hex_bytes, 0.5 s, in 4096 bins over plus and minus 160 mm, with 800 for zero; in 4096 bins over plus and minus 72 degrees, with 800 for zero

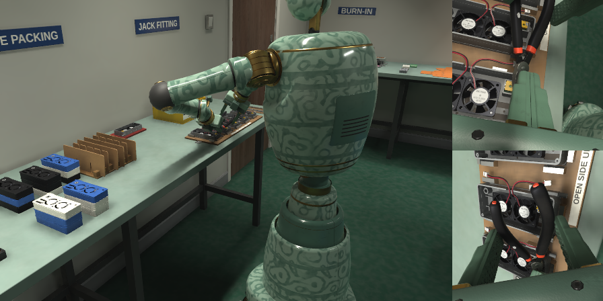R 8 527 1650, -43 86 28, 86 49 -16, 57. L -28 556 1576, 38 64 66, 87 -1 -49, 0. Base. Camera 607, 0 38 92, 100 0 0

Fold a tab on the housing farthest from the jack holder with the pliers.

8197E383080080080092C7F57D9807800800800F45800800800
